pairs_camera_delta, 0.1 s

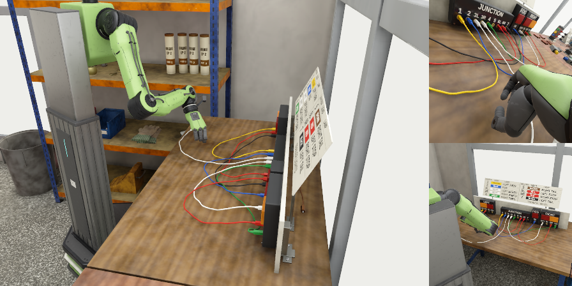R -55 -5 1539, 11 89 43, 35 38 -86, 7, tips 18 32 106, 18 63 108, 7 44 74, -10 40 66. Base. Camera 697, 0 -90 -44

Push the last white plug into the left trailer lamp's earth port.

position x=+1 y=+0 z=+1 rotation rx=-0.1 ry=+0.0 rz=-0.1 grip=+1 thumb thumb_x=+0 thumb_y=+0 thumb_z=+0 index index_x=+0 index_y=+0 index_z=+0 middle middle_x=+0 middle_y=+0 middle_z=+0 ring ring_x=+0 ring_y=+0 ring_z=-1 | base forward=-26 left=-1 turn_left=+6.8
